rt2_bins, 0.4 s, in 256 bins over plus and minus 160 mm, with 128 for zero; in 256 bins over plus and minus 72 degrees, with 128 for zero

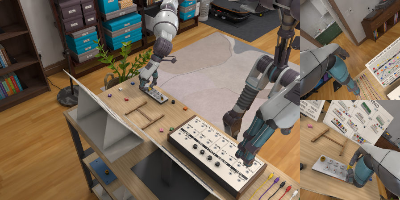R 622 -305 38, 0 0 -100, 100 8 0, 3, tips 24 40 134, 27 72 136, 9 56 78. L 771 488 483, 0 0 -100, -100 0 0, 119, tips 22 14 152, 30 -130 154, 6 -130 154. Base. Camera 1186 668 936, -38 -65 -66, -86 52 -1

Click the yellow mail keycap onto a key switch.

0 128 128 125 128 128 128 255 128 128 128 128 128 128 128 128 128 128 128 128 128 128 128 0 128 128 128 128 128 128 128 128 128 128 128 128
